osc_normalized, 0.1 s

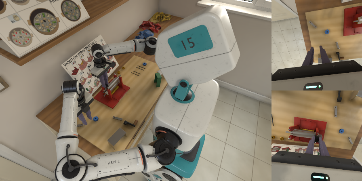R 553 -23 1028, 0 0 -100, 0 100 0, 18. L 459 244 1050, 0 1 -100, 0 -100 -1, 26. Base. Camera 32 453 1773, 33 -55 -77, -86 -52 0

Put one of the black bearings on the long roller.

[0.002, 0.001, -0.016, 0.000, 0.000, 0.000, 0.85, 0.000, 0.000, 0.000, 0.000, 0.000, 0.000, 0.59, 0.000, 0.000, 0.000]
